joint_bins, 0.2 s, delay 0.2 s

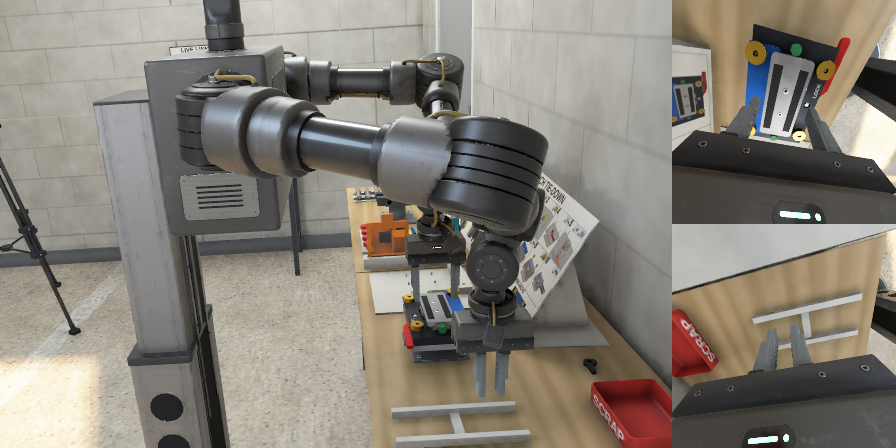R joints 87 40 -115 113 -65 -12 71, 440 -277 96, 0 0 -100, -100 0 0, 18. L joints 90 0 -116 106 -64 -7 -75, 406 28 110, 0 0 -100, -100 -1 0, 64. Torso joints 853. Base. Camera 232 -1069 637, -1 95 -32, 100 -1 -6

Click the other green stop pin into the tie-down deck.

129 127 128 128 127 129 130 42 140 116 139 129 123 141 143 148 126 128 128 128
